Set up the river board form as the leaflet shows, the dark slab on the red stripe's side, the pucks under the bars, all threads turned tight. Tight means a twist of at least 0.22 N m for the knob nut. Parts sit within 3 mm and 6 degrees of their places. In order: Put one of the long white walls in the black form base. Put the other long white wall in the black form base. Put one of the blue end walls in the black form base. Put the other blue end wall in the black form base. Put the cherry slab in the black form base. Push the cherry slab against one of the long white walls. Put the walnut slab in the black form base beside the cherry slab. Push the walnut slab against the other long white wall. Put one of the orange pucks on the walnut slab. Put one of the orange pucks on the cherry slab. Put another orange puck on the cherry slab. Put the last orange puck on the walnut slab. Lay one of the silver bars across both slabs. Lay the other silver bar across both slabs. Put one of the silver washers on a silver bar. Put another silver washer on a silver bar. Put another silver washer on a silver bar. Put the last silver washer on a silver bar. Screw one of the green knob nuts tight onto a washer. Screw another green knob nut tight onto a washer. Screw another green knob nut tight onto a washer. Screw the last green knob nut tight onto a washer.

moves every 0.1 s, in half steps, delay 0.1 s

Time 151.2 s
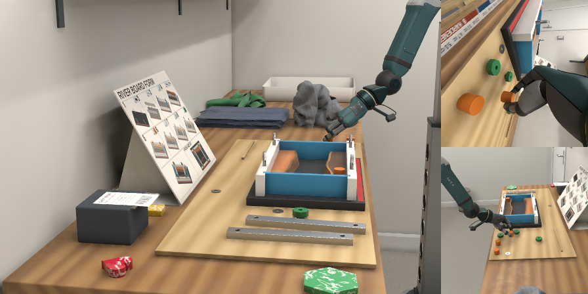C513 R581600706441571538446500416011t515528624i515563625m507544569e669486723

R495416490500498500500i501490497m500500497
R486430480500496500500
R474446467500494500500
R461464451500492500500m500500497
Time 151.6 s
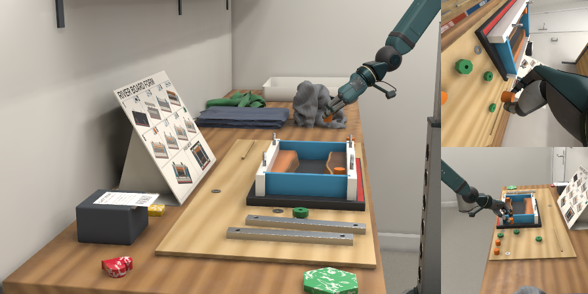C513 R579583703440571537448500415011t515528624i515563625m507544566e683481726

R451480432500490500500
R443492420500488500500
R439498413499488502500
R438500410499488502500
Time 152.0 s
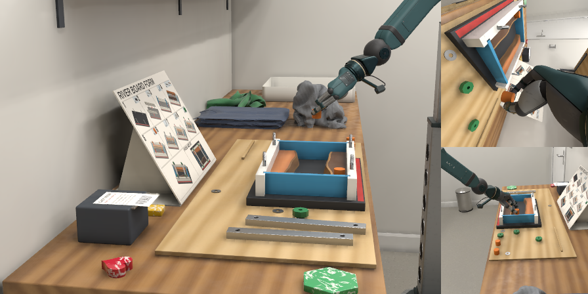C513 R567579688437571532455500411011t515528624i515563625m507544564e677483722

R438500410500488500500
R441500407500488500500
R447500405499488502500
R452500402499488502500
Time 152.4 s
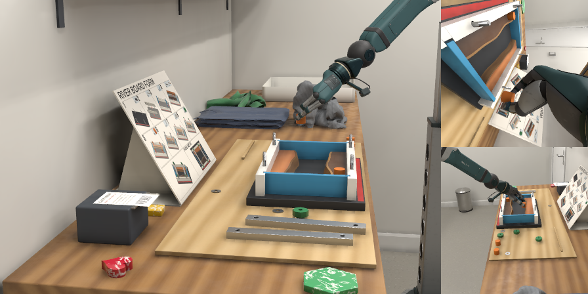C513 R554579669435571527462501407011t515528624i515563625m507544564e665490714

R458500398497488501500
R463500394497488501500
R470500394499488502500
R472500393499488502500
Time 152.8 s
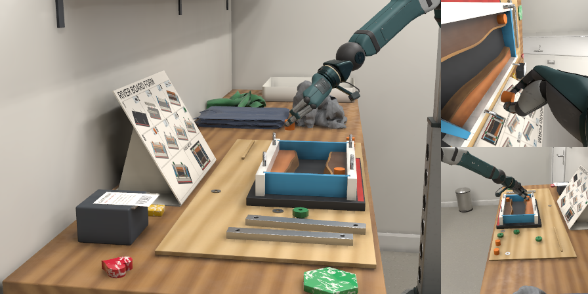C513 R545579648433571521470500405011t515528624i515563625m507544564e656499705

R472500393499488502500
R472502393499488502500
R474500396499490502500
R476504405499490502500
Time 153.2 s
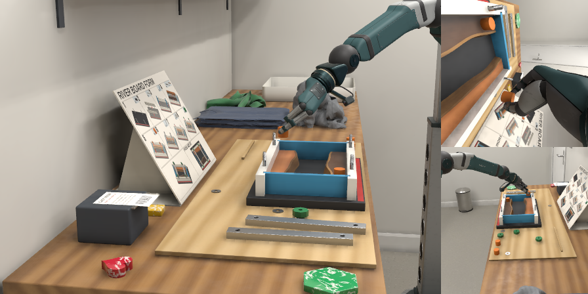C513 R538579625431571516478501402011t515528624i515563625m507544564e648511695

R477510414499492502500
R483520427497494501500
R487532446497496501500
R492536465
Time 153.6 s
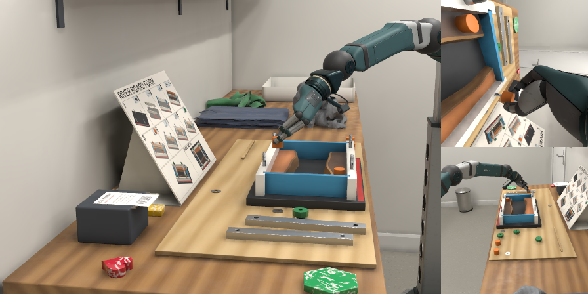C513 R533582609430571512483500401011t515528624i515563625m507544564e642528685

R496538481500498500500
R500530494
R501514498
R501502498499500502500
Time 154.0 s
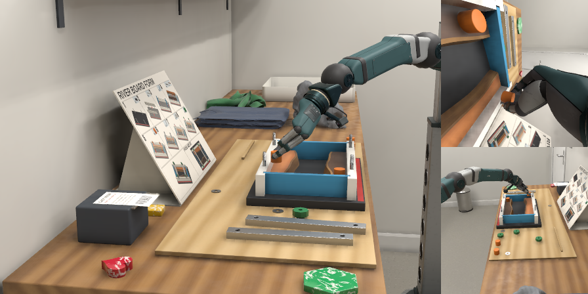C513 R533589605430571511484500401011t515528624i515563625m507544564e640537682

hold
hold
R501514503501500498500
R501528503499502497500
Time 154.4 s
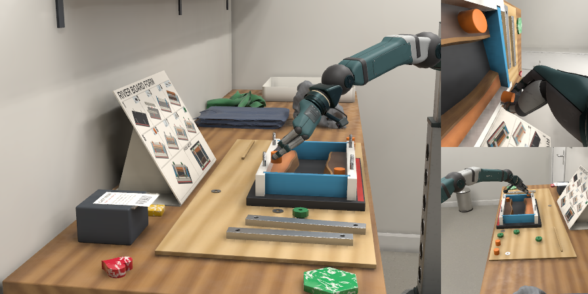C513 R533589605430571511485500401011t515528624i515563625m507544564e640537682

R500534500499502497500
R500528500
R500522500
R500518500
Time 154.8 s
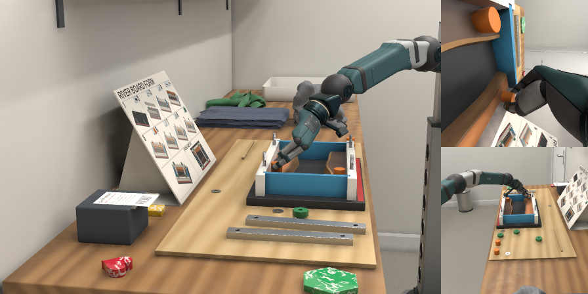C513 R533596605431572511484500401011t515528624i515563625m507544564e640540682

R500510500
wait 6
Rt501506499i501495499
Rt500501500i500499500
Rt500498500i500502500
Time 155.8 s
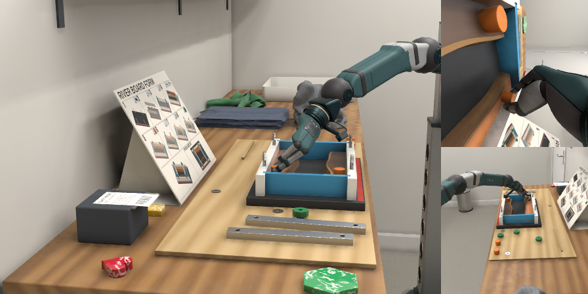C513 R533598605431572511484500401012t515527624i515564626m507544564e639541681

Rt500496500i500504500
Rt500495500i500506500m500500502
Ri500506500m500499505
Rt500499500m500500506
Ri500501500m500500506
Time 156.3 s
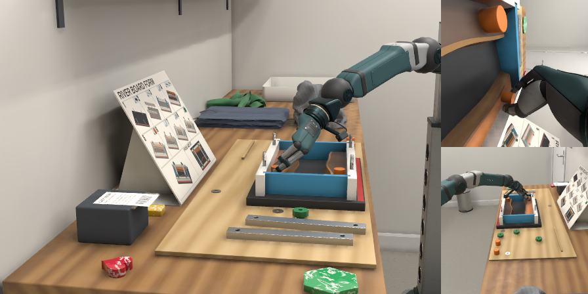C513 R533598605431572511484500401019t515523624i515570626m507544566e639541681

R502488501m499500506
R502464501
R507434505
R515408512m500500501
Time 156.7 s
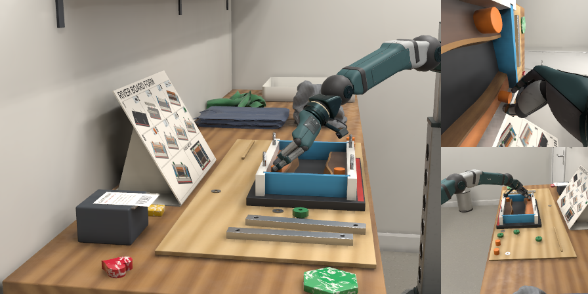C513 R533594605431572511484500401020t515523624i515571626m506543573e640539682

R531408531499502497500
R554434555500504496500
R570460574
R581482585501504496500
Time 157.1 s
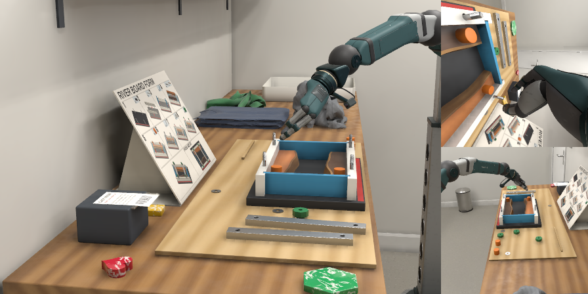C513 R540577612432572512482499402019t515523624i515571626m506543574e646519687

R587496591500506496500
R588502594500506496500
R586502595502506494500
R586502595502506494500
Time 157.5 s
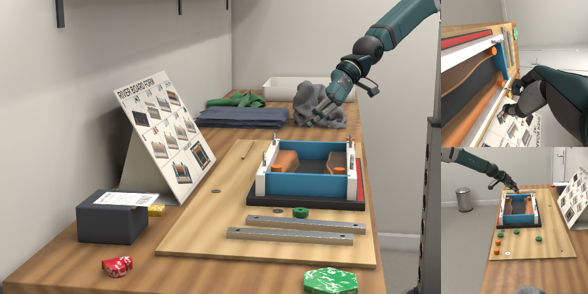C513 R558575630433573513479499402019t515523624i515571626m506543574e661497700

R585502592500506496500
R583502590500508496500
R577502585
R565506576501506496500
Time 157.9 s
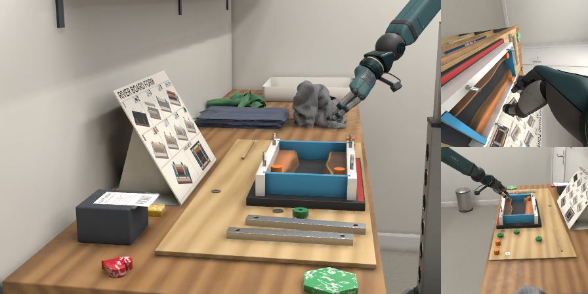C513 R577575650436575516475499403019t515523624i515571626m506543574e676485712

R553514563502506494500
R539526545501504496500
R525530531501504498500
R509518516
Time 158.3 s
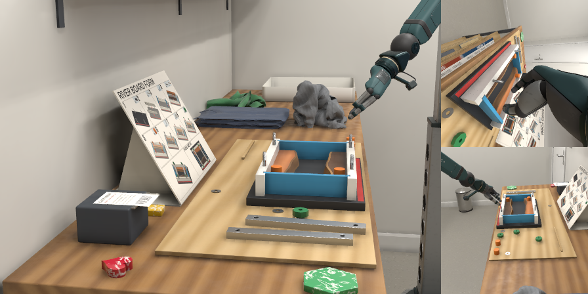C513 R589578663437576518472500404019t515523624i515571626m506543574e686481720

hold
hold
R500500500
B498500500
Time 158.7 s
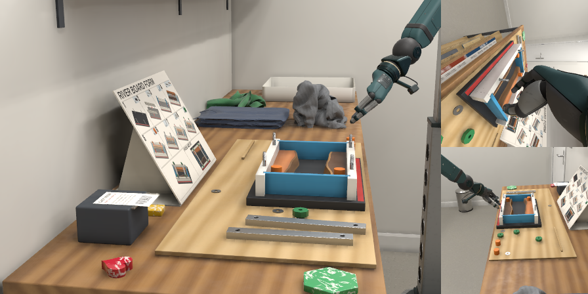C513 R591580665438576519471500404019t515523624i515571626m506543574e686481720

B489500501
B475500501
B461500501
B450500502
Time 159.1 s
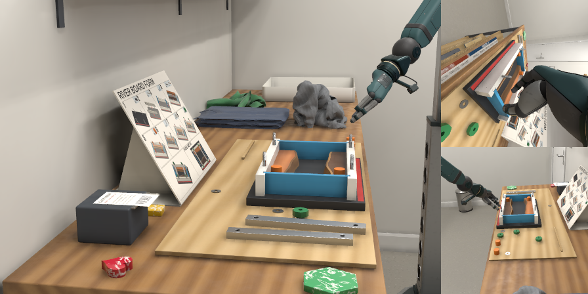C513 R592580672438576519471500404019t515523624i515571626m506543574e687481725

B444500502
B441500502
B442500502
B448500502
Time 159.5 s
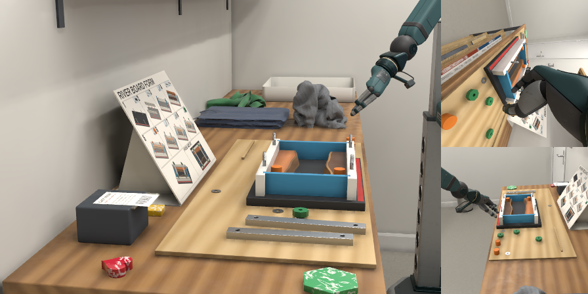C513 R597580695438576518471500404019t515523624i515571626m506543574e691481748

B458500502
B471500501
B485500501
hold
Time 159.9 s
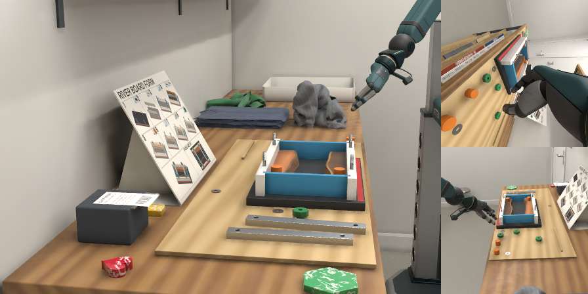C513 R601580711438576518472499404019t515523624i515571626m506543574e695481766

hold
hold
hold
R499524502t501496500i500503500
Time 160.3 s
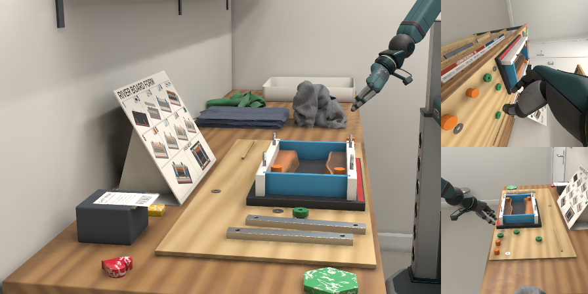C513 R601580711438576518472500404019t515523624i515571626m506543574e695481767

R497550503
R494568504500502500500t500497500i500503500
R493572506
R496566505500502500500
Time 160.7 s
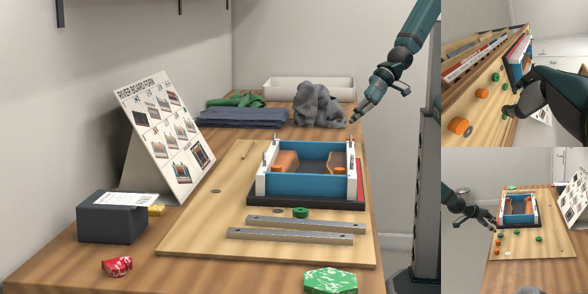C513 R600591712438576519471500404024t515519624i515574626m506543574e689483763

R497552503
R499528502
hold
R502500501
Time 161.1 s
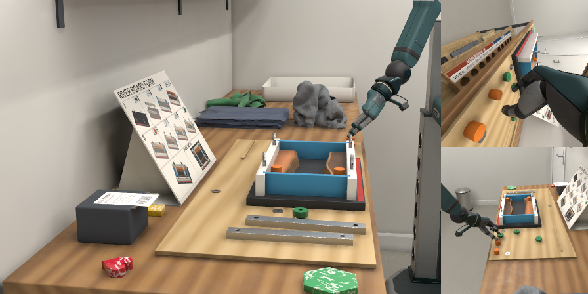C513 R599600712438576519470500404025t515519624i515575626m506543574e682487759

hold
R500504500
R499522497501500498500
R499538497
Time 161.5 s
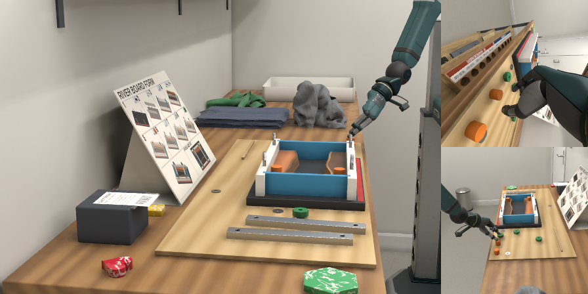C513 R599601712438576519470500404025t515519624i515575626m506543574e682487759

R499540497
R500532500
R502518501
hold
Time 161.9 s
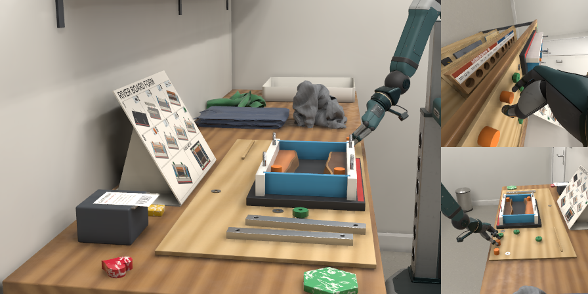C513 R599609712439577519470500404025t515519624i515575626m506543574e676490755

R501500498
hold
Rt500506500i500494500
hold
Ri500494500
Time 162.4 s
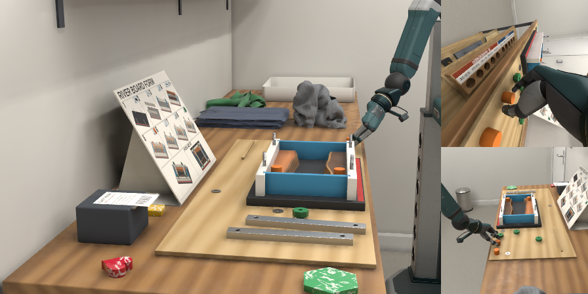C513 R599609712439577519470500404021t515522624i515572626m506543574e676491755

Rt500505500i500494500
Rt500504500i500494500
Rt500504500i500494500
Rt500500499i500498500
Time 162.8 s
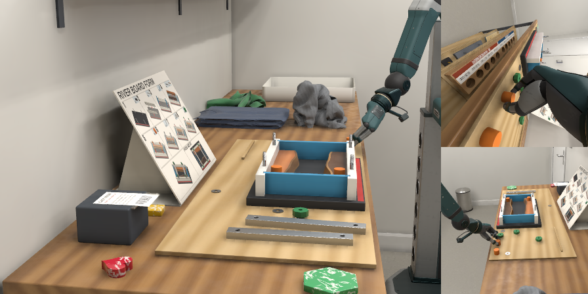C513 R599609712439577519470500404013t515527625i515566626m506543574e676491755

Rt500504499i500495498
Rt501508498i501491497m500500497
Rt501511498i502489497
R500496500m500500497
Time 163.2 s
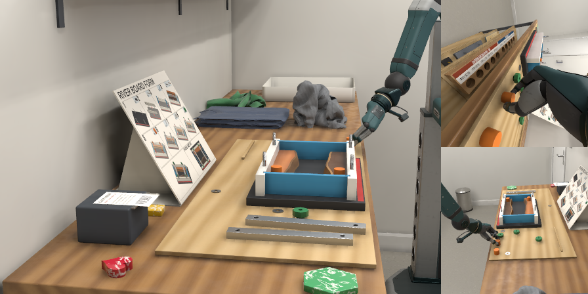C513 R599609712439577519470500404011t515527624i515564625m506544572e676491755

R500478500i501490497m500500497
R500456500m500500497
R499432502m500500497
R500414500
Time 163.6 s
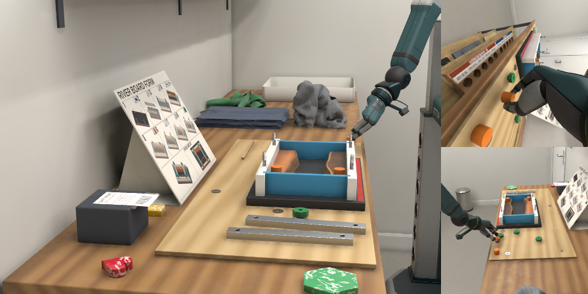C513 R599602712439577519471500404011t515528624i515563625m506544569e679488757

R495412496t501511497m500500497
R487422489
R474438477
R462454466500498500500m500500497
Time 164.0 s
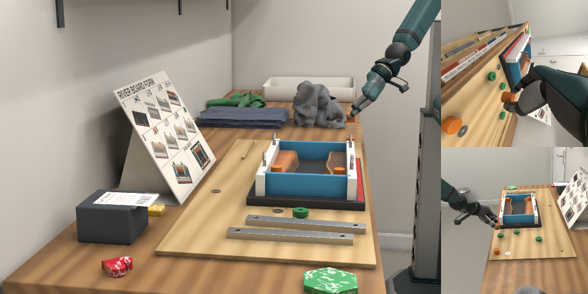C513 R597585710439577519471500404011t515528624i515564625m506544566e690483764

R446472451
R434488438500496500500
R427496429t500510497m500501499
R423498426499496502500
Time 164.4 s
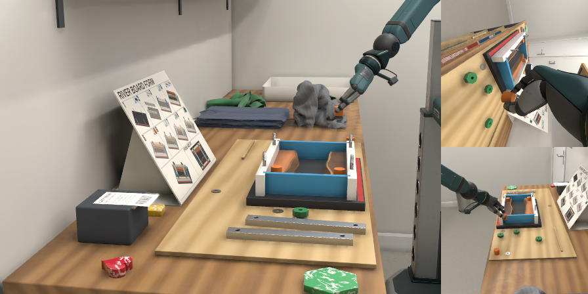C513 R585579699439577518473501404011t515528624i515564625m506544563e684485759

R423500426
R423500426499498502500
R424500424499498502500
R424500424499496502500
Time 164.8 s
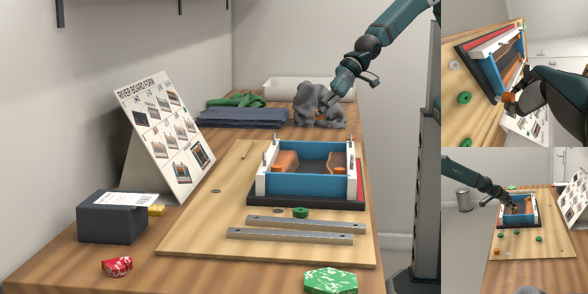C513 R568579683438577517474501403011t515528624i515564625m506545563e671495750

R425502426
R428502430
R434506436499498502500
R444514444
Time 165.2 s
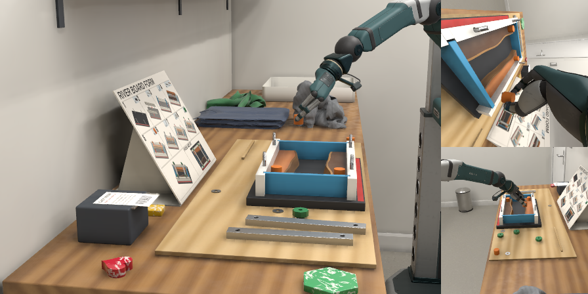C513 R552579668438577516476501403011t515528624i515564625m506545563e659511739

R457526456
R470536467
R484538481
R493536491499500502500
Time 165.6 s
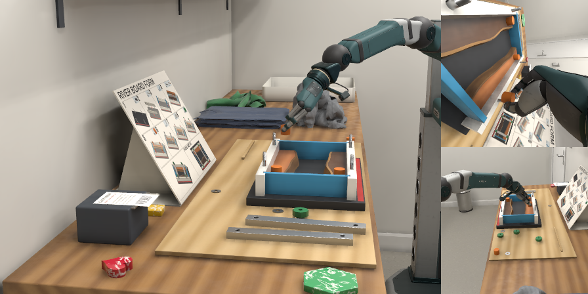C513 R544585660438577515477501403011t515528624i515564625m506545563e651528733

R499520497
hold
hold
R500514500498502499500
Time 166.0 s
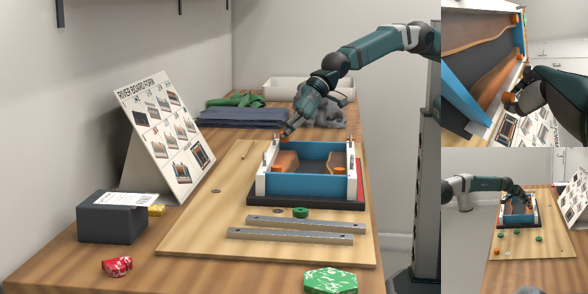C513 R543589659438577515477500403011t515528624i515564625m506545563e650532732

R501528498497504497500
R500534500497504497500
R500530500497502497500
R500524500
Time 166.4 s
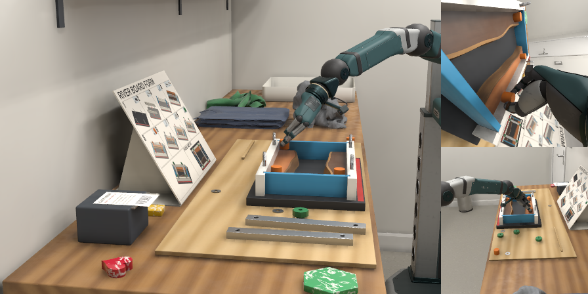C513 R543595659440578515475499403011t515528624i515564625m506545563e649534731

R500518500500500500500
R500510500
hold
hold
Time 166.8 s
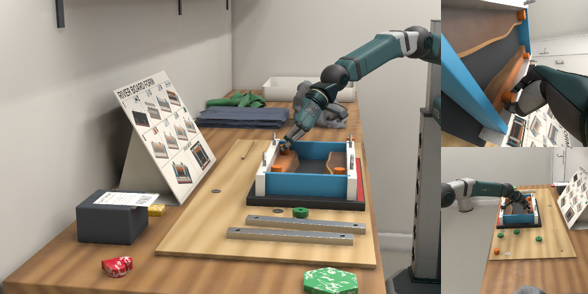C513 R543598659440579515475499403011t515528624i515564625m506545563e649535731

Rt501505499i501495499
Rt501500500i500500501
Rt500498500i500502500
Rt500496500i500504500
Rt500496500i500504499
hold
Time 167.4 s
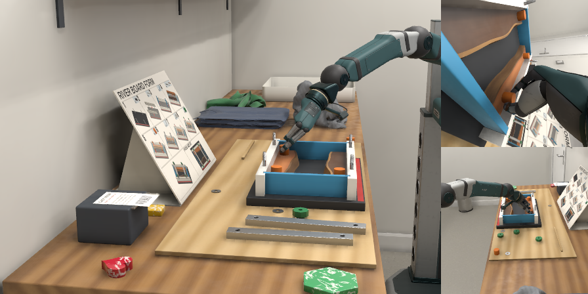C513 R543598659440579515475499403015t514526624i515566626m506545563e649535731

Ri500503500m500499505
Rm500498507
R500486500m500498508
R500464500m500500506
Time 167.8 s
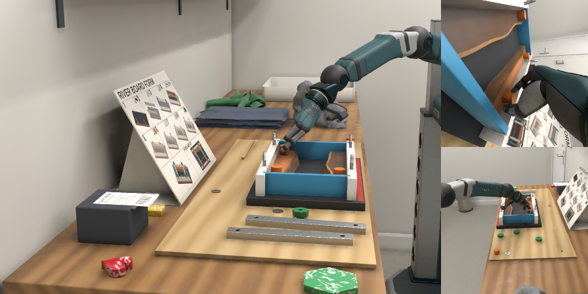C513 R543598659440579515475499403019t514523624i515570625m506543567e649535731

R508438507m500501504
R519418522499502497500m500500502
R537422544500506496500m500501502
R558450572498508493500
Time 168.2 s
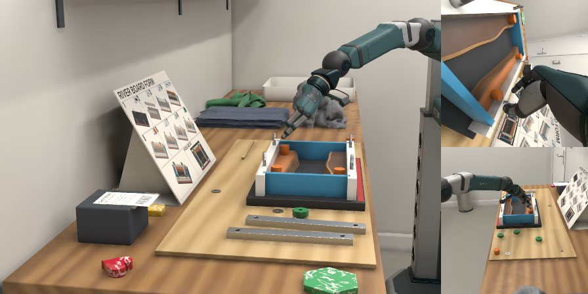C513 R545586661440579515474498403019t514523624i515571625m506543573e651527733

R572478587498510493500
R577492596498510493500
R578500598499512491500
R576502598499512491500
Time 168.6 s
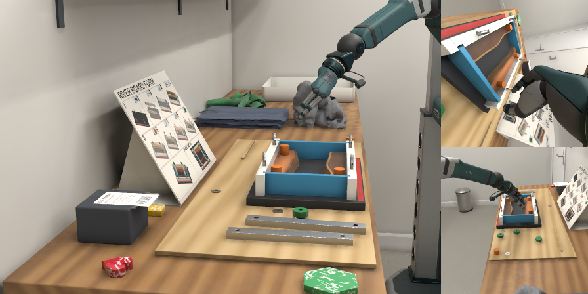C513 R559579678444581517468498405019t514523624i515571625m506544574e663504744

R576502598499512491500
R576502598499514491500
R576502598499514491500
R576500598499514491500
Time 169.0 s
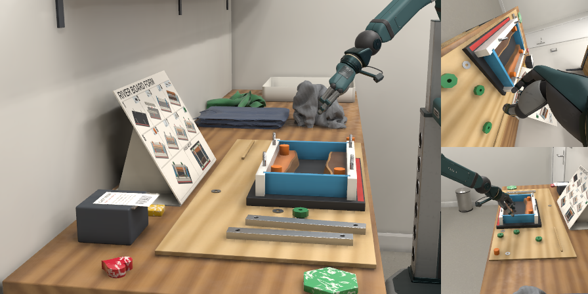C513 R577579699450584520460498408019t514523624i515571625m506544574e677490756

R574502597499516491500
R574504597497516490500
R567520588499516491500
R555544575498514493500
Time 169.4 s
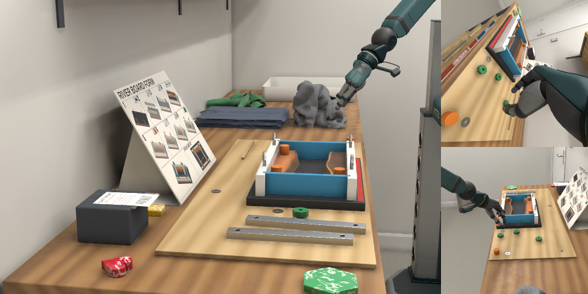C513 R594580719457587523450498413019t514523624i515571625m506544574e691482767

R536564552500510496500
R516572530
R504568512501502498500
R500558504
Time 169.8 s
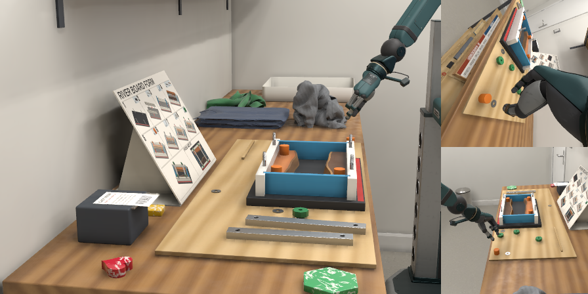C513 R602592730461589525444499417019t514523624i515571625m506544574e692481769

R499540502
hold
hold
hold
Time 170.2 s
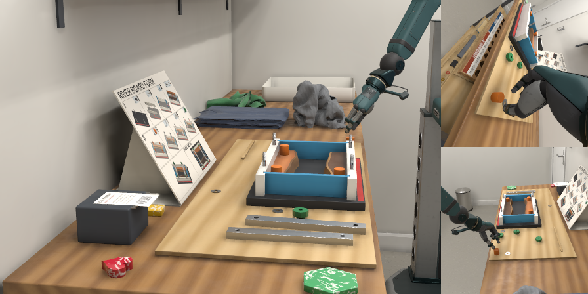C513 R602601731462589525444500417019t514523624i515571625m506544574e686483766

R500500500
Rt501496501i500504500
hold
Ri500503500
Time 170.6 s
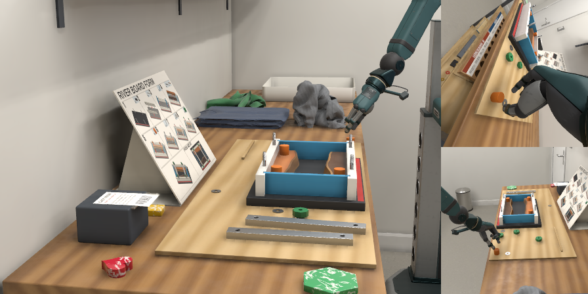C513 R602600731462589525444499417022t515521624i515573626m506544574e686483766

Rt500498500
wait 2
R500510500
R500530500
R500540500501500498500
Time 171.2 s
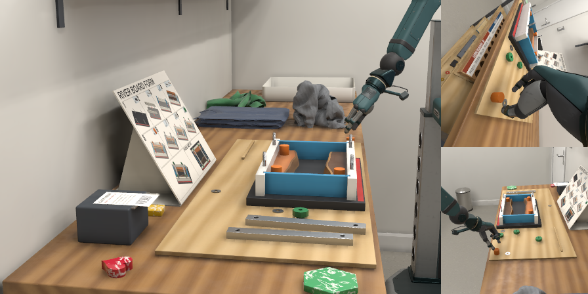C513 R602601731462589525444499417026t515519625i515575626m506544574e685484766

R500536500
R500524500
hold
hold
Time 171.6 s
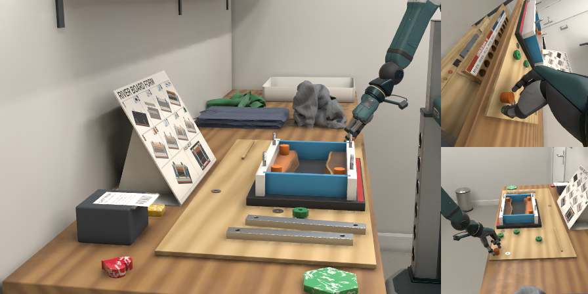C513 R602608731463589526444500417026t515519625i515575626m506544574e680486763

hold
Rt500506500i500495500
hold
Rt500506500i500494500
Rt500505500i500494500
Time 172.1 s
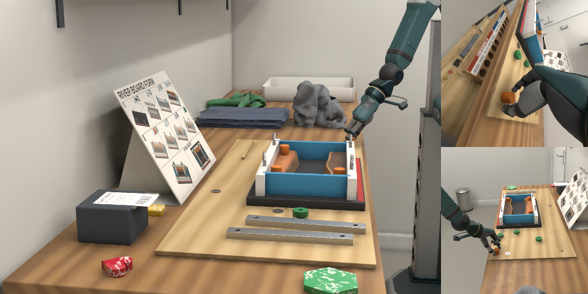C513 R602609731463589526444500417020t515523625i515571626m506544574e680486763

Rt500505500i500494500
Rt500505500i500494500
Rt500505500i500494500
Rt500503499i500496499
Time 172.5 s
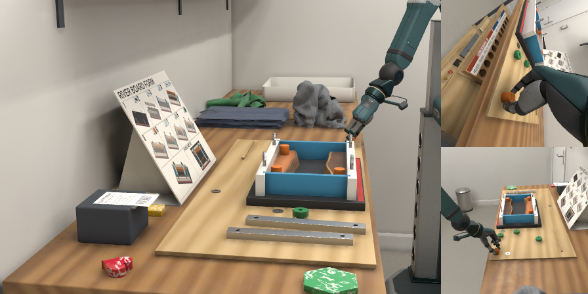C513 R602609731463589526444500417012t515527625i515566626m506544574e680486763

Rt500507498i501493498m500500498
Rt501511496i502489496m500500497
R500488500t501511497m500500497
R500468500t501512497i502489497m500500497
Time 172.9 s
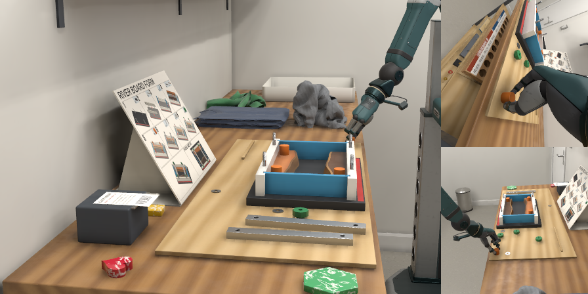C513 R602609731463589526444500417011t515528624i515564626m507544573e680486763

R502442501m500500497
R502416501m500500497
R500400500
R500396500m500500497
